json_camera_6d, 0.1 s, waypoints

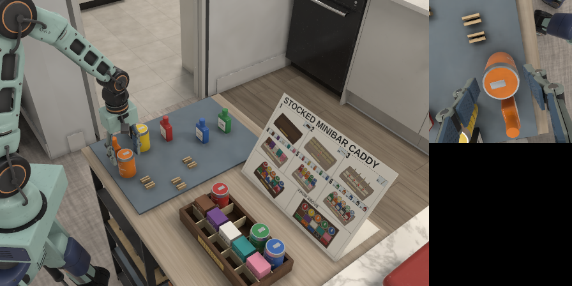R -281 33 1342, -2 74 67, -79 40 -46, 69. Base. Camera 1909, 2 -74 -67
{"arm": {"position": [-0.281, 0.033, 1.342], "rotation": [0.613, 0.542, -0.575, -0.789, 0.402, -0.464], "gripper": 0.069}, "base": [0.000, 0.000, 0.000]}

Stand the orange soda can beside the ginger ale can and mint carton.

{"arm": {"position": [-0.281, 0.032, 1.342], "rotation": [0.613, 0.542, -0.575, -0.790, 0.402, -0.464], "gripper": 0.042}, "base": [-0.001, 0.000, 0.000]}
